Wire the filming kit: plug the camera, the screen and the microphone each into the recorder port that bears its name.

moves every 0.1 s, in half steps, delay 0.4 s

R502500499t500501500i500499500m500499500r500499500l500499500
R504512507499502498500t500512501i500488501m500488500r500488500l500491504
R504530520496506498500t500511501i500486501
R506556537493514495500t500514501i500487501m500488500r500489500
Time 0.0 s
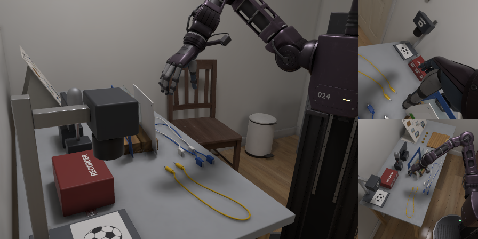C520 R505548440500600500431500428080t513490603i518589604m503590605r489590602l476588586e544478515

R505580551492520494500t500512500i500489500m500488500r500489500l501487503
R506598561492526491500t500512500i500489500m500488500r500488500
R504604563493526492500t500512500i500490500m500488500r500488500l500490502
R503604561493526492500t500506500i500498500m500499500r500494500
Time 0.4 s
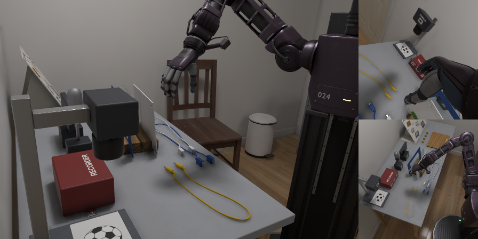C520 R506552443501600498429499429066t513500604i518577605m503579605r489579602l476580589e544479516

R503604558493526495500t501521496i500490498m500495499r500495500l500495500
R503606558495524497500t500503500i500497500m500496500r500497500
R503608555496522498500t501514497i500489498m500493499
R503596546496516498500t500493501i500502500m500498500
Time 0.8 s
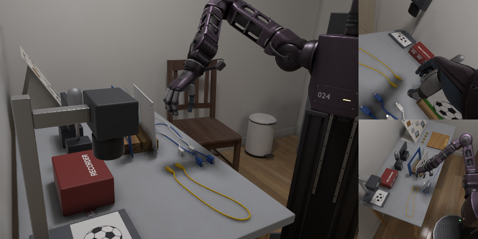C520 R506570454506600492419500442039t513513605i518565606m503566605r490566602l477568592e541491525

R501578534497510500500t500494501i500502500
R499554520i500505501
R499532511
R501516504
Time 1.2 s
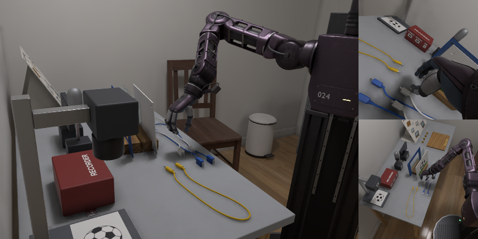C520 R507591465507599487411500455022t513525603i518557605m503561605r490563602l477564592e539510536

hold
hold
hold
hold
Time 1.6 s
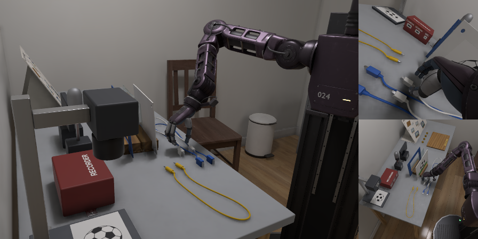C520 R506601469506599486409500458032t513517605i518562605m503562605r490563602l477564592e539518538

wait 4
R499496490
R498494483
R497506476
R496520477500500497500
R497528484
R499526493500500500500
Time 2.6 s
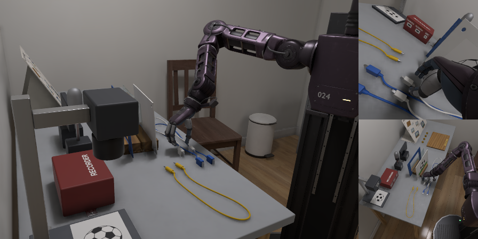C520 R506601469506599486409500458032t513517605i518562605m503562605r490563602l477564592e538518538

R500516497
hold
R493496495
R486492491
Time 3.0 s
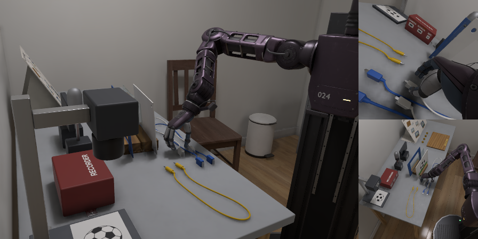C520 R506604465508599486409501458032t513517605i518562605m503562605r490563602l477564592e537525538

R481490487
R479492489
R481496490
R484500490
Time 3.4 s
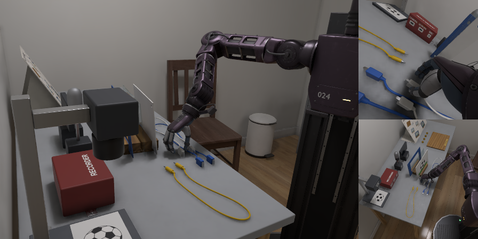C520 R505606465507599486409500457032t513517605i518562605m503562605r490563602l477564592e537528537

R484502490
R484504490
R485504492
R489506494
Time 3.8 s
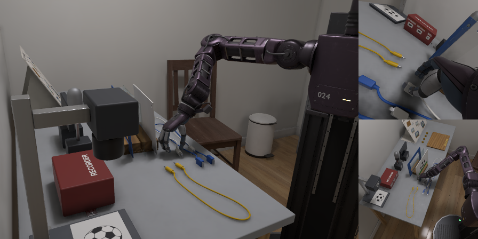C520 R501604463507599486410500457032t513517605i518562605m503562605r490563602l477564592e537531537

R493506495
hold
R499498498m500502501
R500492500m499503501
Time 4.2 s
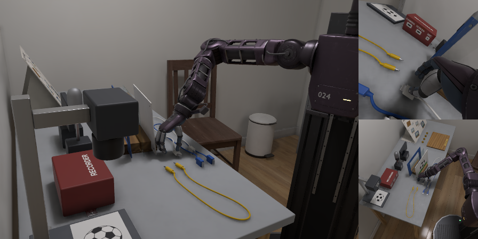C520 R498605461507599486410500457031t513517605i518562605m504560605r490563602l477564592e537535536

R504486507
R513484515
R524486521
R528490523m501499500
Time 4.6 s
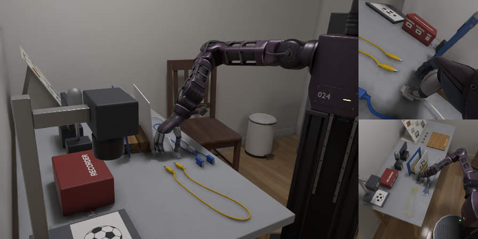C520 R498605461507599486409500457031t513517605i518562605m504561605r490563602l477564592e537536536

R522494516
hold
hold
hold
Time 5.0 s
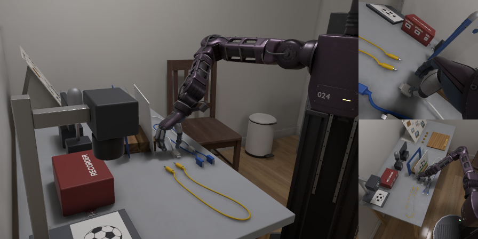C520 R499603463507599486409500458033t513517605i518562605m503563606r490563602l477564592e537529537

hold
R506506492500502500500
R511514485500504500500
R509524486500504500500
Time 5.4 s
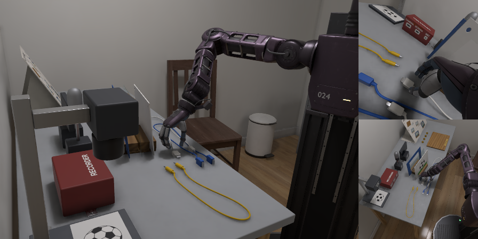C520 R502602466507599486409500458032t513517605i518562605m504562606r490563602l477564592e537525538

R505526493
R502524499
R502518499
R502510499
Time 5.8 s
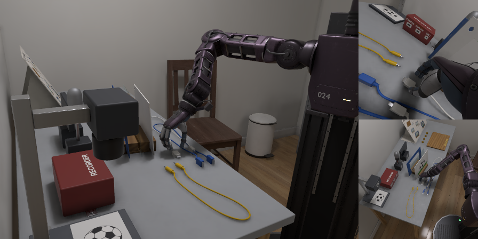C520 R503603464507599486409500459032t513517605i518562605m504562606r490563602l477564592e537527537

hold
hold
hold
hold
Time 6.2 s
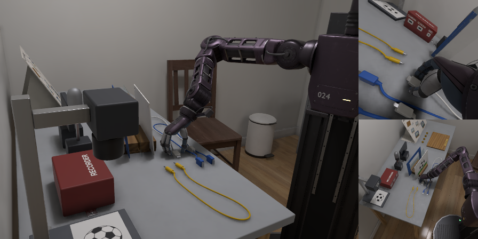C520 R503608464507599486409500459032t513517605i518562605m504562606r490563602l477564592e537532537

Rt500505500i500495500m500494500r500494500l500495500
R502502499
Rt500505500i500495500l500495500
Rt500505500i500495500m500494500r500494500l500495500
Rt500505500i500495500m500495500r500494500l500495500
Ri500495500m500495500r500494500l500495500
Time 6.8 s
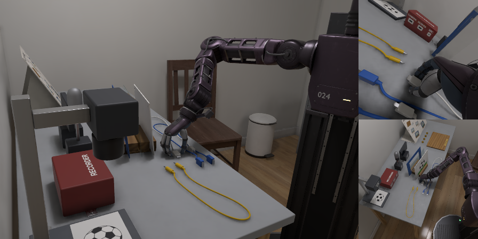C520 R503608464507599486409500459028t513519605i518560605m504560606r490560602l477562592e537533537

Rt500501500i500499500m500499500r500495500l500494500
Rt500510497i500495498m500497499
Rt501518494i499491497m500495498
Rt502523491i499488496m500494497
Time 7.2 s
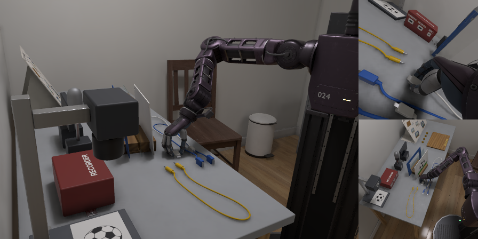C520 R503608464506599486409500459019t513523605i518555606m504555606r490553602l477556592e537533537

Rt502521492m500493497
Rt502521492i500487495m500492497r500499500l500499500
Ri500486495
R500490500
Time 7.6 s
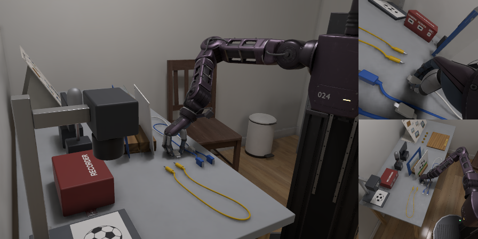C520 R503608464507599486409500459016t513525604i517554605m504554605r490549602l477551592e537533537

R502470499
R502440499
R502412499
R502410499e508416501
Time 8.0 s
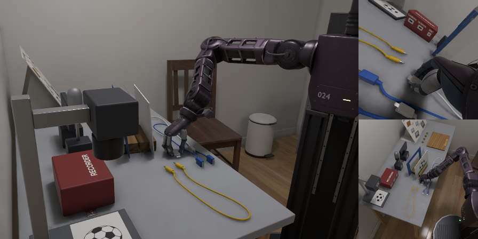C520 R503609464507599486409500459016t513526604i518554605m504554605r490548603l477550592e537533537

R502426499e510428499
R502456499e507454499
Re503478497
hold
